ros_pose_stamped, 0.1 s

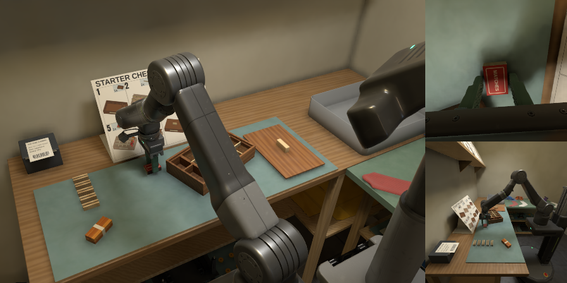R 665 43 872, 0 0 -100, 100 3 0, 42. Base. Camera -312 363 1741, 69 -40 -60, -48 -88 2
pose: {position: {x: 0.6654, y: 0.0435, z: 0.8721}, orientation: {x: -0.698, y: -0.716, z: 0.000, w: 0.003}}
gripper: {position: 0.0418}
base: {forward: 0.0000, left: 0.0000, turn_left: 0.000}

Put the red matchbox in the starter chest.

pose: {position: {x: 0.6655, y: 0.0435, z: 0.8723}, orientation: {x: -0.698, y: -0.716, z: 0.000, w: 0.003}}
gripper: {position: 0.0280}
